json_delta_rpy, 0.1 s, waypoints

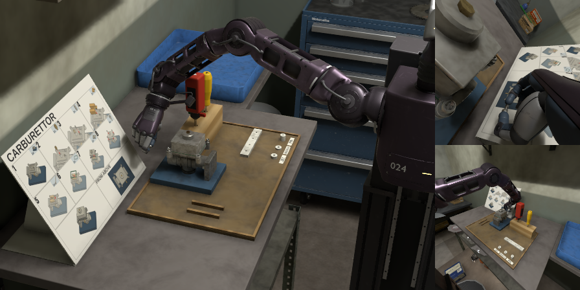R 101 -679 982, 3 -17 -98, 100 10 2, 7, tips 15 25 91, 15 51 92, 6 37 57, -8 35 51, -18 34 46. Base. Camera 1512 135 2002, -78 -34 -53, -41 91 1

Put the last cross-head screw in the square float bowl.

{"arm": {"position": {"x": 0.0, "y": 1.0, "z": 50.8}, "rotation": {"roll": 0.0, "pitch": -0.6, "yaw": 0.5}, "grip": 0.03, "thumb": {"thumb_x": -0.7, "thumb_y": 2.0, "thumb_z": -1.1}, "index": {"index_x": 0.5, "index_y": -3.7, "index_z": -1.6}, "middle": {"middle_x": 0.0, "middle_y": 0.0, "middle_z": -0.5}, "ring": {"ring_x": -0.1, "ring_y": 0.0, "ring_z": 0.2}, "little": {"little_x": -0.4, "little_y": 0.0, "little_z": 0.1}}, "base": {"forward": 0.1, "left": 0.4, "turn_left": 0.0}}
